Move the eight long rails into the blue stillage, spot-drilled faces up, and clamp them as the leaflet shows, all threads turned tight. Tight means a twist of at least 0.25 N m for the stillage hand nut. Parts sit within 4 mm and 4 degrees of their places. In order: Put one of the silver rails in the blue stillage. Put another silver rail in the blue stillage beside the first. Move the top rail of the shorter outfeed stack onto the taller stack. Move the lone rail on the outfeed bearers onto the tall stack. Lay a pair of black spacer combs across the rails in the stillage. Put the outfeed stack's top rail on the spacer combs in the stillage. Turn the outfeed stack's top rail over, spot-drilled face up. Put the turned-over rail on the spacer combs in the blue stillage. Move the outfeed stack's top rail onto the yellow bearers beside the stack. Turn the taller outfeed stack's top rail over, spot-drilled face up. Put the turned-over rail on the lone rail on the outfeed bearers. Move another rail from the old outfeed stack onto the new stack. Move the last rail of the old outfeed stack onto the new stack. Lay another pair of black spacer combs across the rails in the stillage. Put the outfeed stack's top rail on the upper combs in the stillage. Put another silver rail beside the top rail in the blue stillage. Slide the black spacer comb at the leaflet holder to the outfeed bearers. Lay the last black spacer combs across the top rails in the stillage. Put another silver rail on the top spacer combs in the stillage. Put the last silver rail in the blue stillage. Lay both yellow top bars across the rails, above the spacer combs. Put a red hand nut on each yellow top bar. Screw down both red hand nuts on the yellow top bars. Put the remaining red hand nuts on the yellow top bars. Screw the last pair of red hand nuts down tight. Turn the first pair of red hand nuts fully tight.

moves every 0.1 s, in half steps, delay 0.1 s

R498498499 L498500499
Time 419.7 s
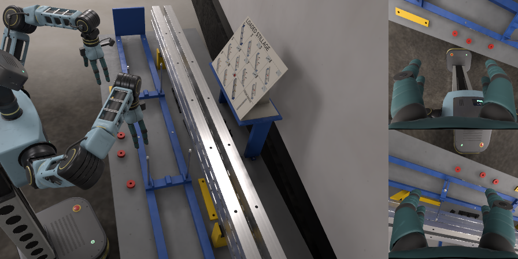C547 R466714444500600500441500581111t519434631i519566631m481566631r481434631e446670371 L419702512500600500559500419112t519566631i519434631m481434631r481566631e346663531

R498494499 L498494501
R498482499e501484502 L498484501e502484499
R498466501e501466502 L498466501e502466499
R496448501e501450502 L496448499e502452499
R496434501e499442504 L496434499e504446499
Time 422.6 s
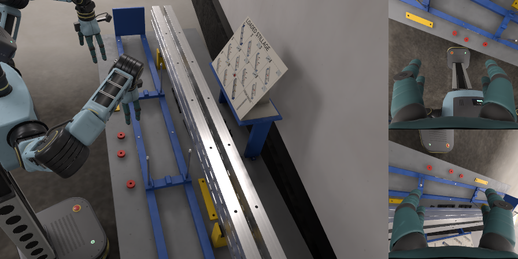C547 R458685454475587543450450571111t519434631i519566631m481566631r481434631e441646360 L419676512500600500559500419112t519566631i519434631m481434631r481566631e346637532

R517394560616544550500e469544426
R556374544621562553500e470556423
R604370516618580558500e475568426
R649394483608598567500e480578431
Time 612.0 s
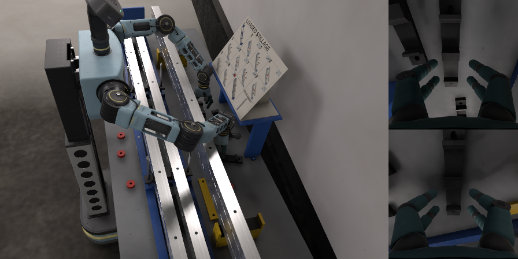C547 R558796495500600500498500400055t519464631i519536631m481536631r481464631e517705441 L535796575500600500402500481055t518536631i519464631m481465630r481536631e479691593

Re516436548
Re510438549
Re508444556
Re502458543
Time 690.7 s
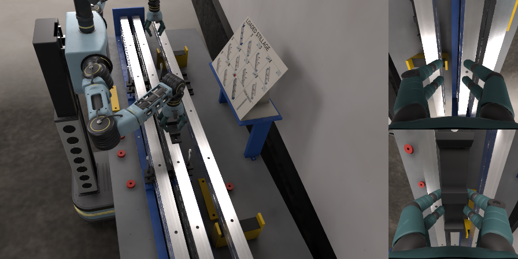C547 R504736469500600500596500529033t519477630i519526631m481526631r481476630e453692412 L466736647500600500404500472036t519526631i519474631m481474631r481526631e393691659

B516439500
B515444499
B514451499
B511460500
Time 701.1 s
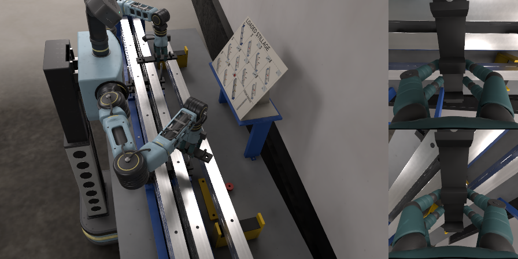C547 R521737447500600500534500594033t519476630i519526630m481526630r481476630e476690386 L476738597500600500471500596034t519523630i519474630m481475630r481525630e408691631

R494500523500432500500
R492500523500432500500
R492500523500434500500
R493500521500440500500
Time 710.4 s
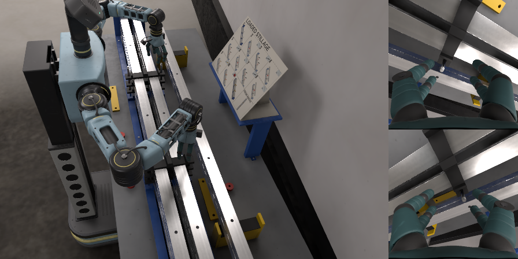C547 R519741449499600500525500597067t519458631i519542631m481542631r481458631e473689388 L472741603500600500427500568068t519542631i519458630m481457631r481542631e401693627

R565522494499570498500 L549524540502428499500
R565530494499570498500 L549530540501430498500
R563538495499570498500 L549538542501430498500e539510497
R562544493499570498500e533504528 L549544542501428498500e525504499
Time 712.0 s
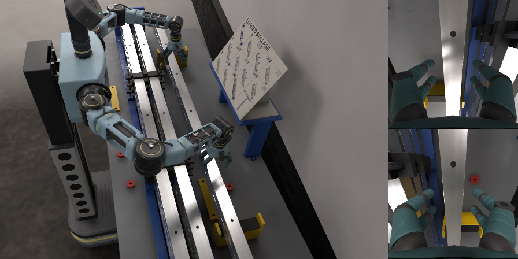C547 R547758446500600500596500529067t519458631i519542631m481542631r481458631e486693400 L494758621500600500404500471068t519542631i519458630m481457631r481542631e417700625

R499558498 L499558498
R499570498 L499572498
R499562498 L500562500
R498540501 L498540499
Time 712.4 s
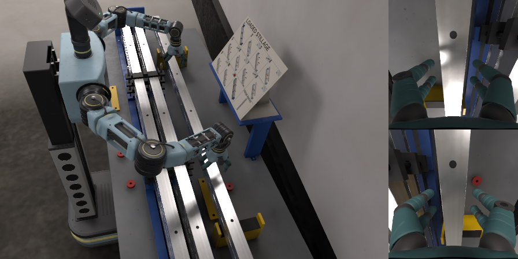C547 R547768446499600500596501529067t519458631i519542631m481542631r481458631e487696401 L494768621500600500404500471068t519542631i519458630m481457631r481542631e418703624

R496522501e504500505 L496520499
hold
R498500499
hold
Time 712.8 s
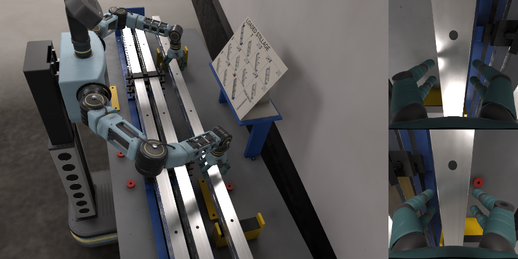C547 R547771446500600500596500529067t519458631i519542631m481542631r481458631e487696402 L494771621500600500404500471068t519542631i519458630m481457631r481542631e418704624

hold
hold
Rt500506501i500494501m500495500r500505500 Lt500496500i500506501m500505500r500495500
L498500499
Rt500505500i500494500m500495500r500505500 Lt500496499m500505500r500495500
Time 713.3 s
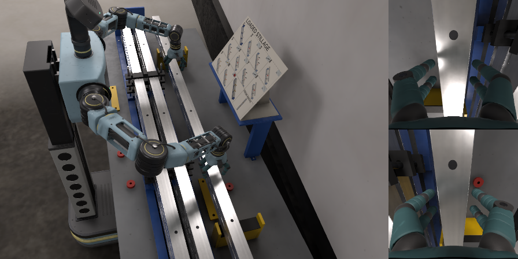C547 R547771446500600500596500529059t519462631i519538631m481539631r481461631e487696402 L494771621500600500404500471061t519540631i519462631m481460631r481539631e418704624

Rt500505500i500495500m500495500r500505500 Lt500495500i500505500m500505500r500495500
Rt500505500i500495500m500495500r500505500 Lt500495500i500505500m500505500r500495500
Rt500505500i500495500m500495500r500505500 Lt500495500i500505500m500505500r500495500
Rt500505500i500495500m500495500r500505500 Lt500495500i500505500m500505500r500495500
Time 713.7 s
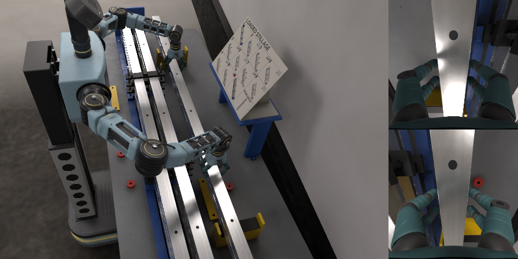C547 R547771446500600500596500529048t519468631i519533631m481534631r481466631e487696402 L494771621500600500404500471051t519534631i519467631m481466631r481534631e418704624

Rt500501500i500495500m500495500r500505500 Lt500495500i500505500m500505500r500495500
Ri500500499m500495500r500505500 Lt500495500i500500499m500505500r500495500
Rt500506499i500492499m500493499r500507499 Lt500496499i500507498m500506499r500494499
Rt500516496i500477494m500478494r500522494 Lt500486497i500523494m500522495r500479495
Rt500525491i500464486m500465486r500535486 Lt500477493i500537487m500535487r500465487
Rt500527491i500461484m500461484r500538484 Lt500474491i500540483m500539483r500461483
Rt500526491 Lm500538484
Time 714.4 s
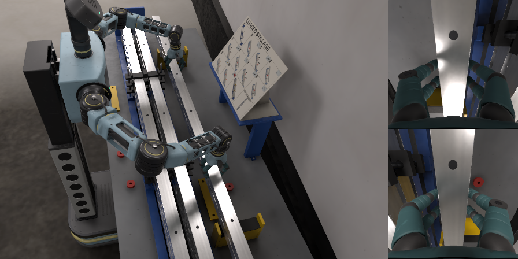C547 R547771446500600500596500529043t519471631i519530631m481530631r481470631e487696402 L494771621500600500404500471043t519530631i519470631m481470631r481530631e418704624

R498492501 L498492499r500462484
R498468501 L498468499
R498438501i500461483 L498436499
R498398501 L498396499
R493362498 L495362497
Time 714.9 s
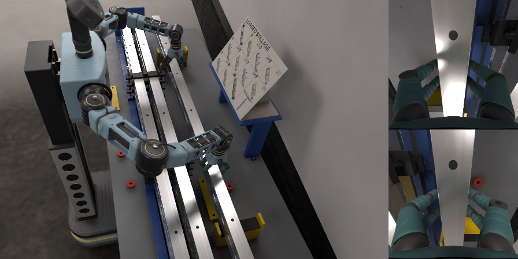C547 R548767446499600500596501529043t519471631i519530631m481530631r481471631e486694400 L495767621500600500404500471043t519529631i519470631m481470631r481530631e417702625

R489348497 L491348496
R484348496 L486350496
R459374487 L459374489e481464507
R427404477e458478460 L427404477e446468509
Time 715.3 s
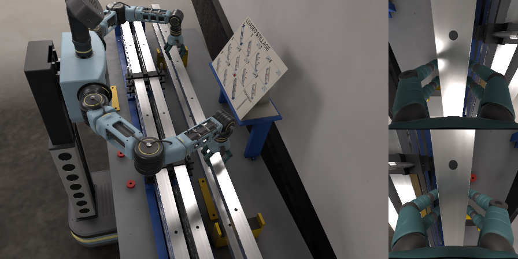C547 R546744446500600500596500529043t519471630i519530631m481530631r481471631e484689398 L493744621500600500404500471043t519529631i519470631m481470631r481530631e415696625

R393440468e436490441 L393438468e414474512
R370464460e419500434 L370462460e394478507
R361482458e409510434 L361480458
R361490458 L361490458
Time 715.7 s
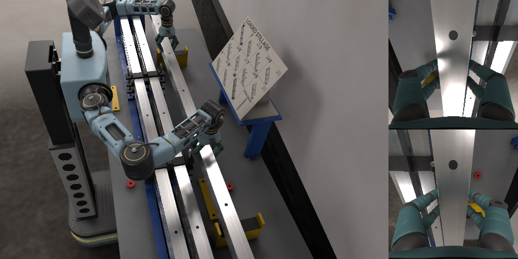C547 R530735441501600500596499529043t519471630i519530631m481530631r481471631e471688387 L477736616501600500404501471043t519529631i519470631m481470631r481530631e398692627

R366492459 L364492459
R368496458 L366494459
R370506458 L370504460
R379524461 L379522461
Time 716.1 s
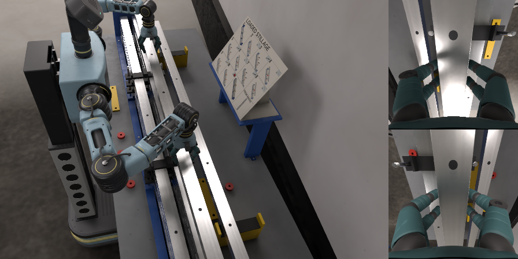C547 R508735435501600500596499529043t519471630i519530631m481530631r481471631e452692378 L455736609501600500404501472043t519529631i519470631m481470631r481530631e376687622

R413556473e410520484 L413554473e424486459
R452580484 L452580484e465496479
R484572496 L484572496
R498544501 L498544501
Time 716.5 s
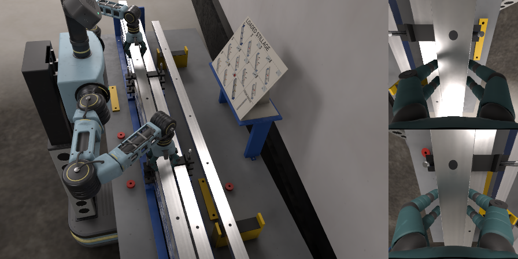C547 R494746430500600500596500529043t519471630i519530631m481530631r481471631e441694376 L442746605501600500404501471043t519529631i519470631m481470631r481530631e367685617

hold
hold
hold
hold
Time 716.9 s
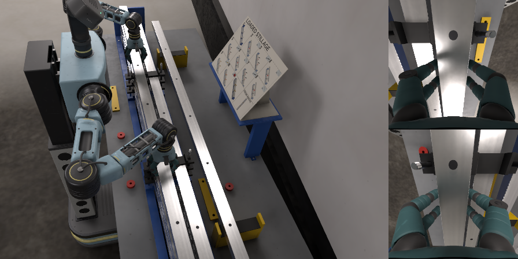C547 R495750431500600500596500529043t519471630i519530631m481530631r481471631e440694376 L442750605500600500404500471043t519529631i519470631m481470631r481530631e367685617

hold
hold
R498510499 L498510499500498500500
R497524497 L497524497
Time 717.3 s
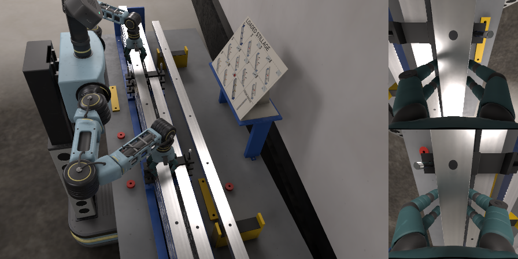C547 R495750430500600500596500529043t519471630i519530631m481530631r481471631e441694376 L442750605500600500404500471043t519529631i519470631m481470631r481530631e367685617

R495532495 L495530497
R497524497 L495524497
R498512499 L496512499
hold
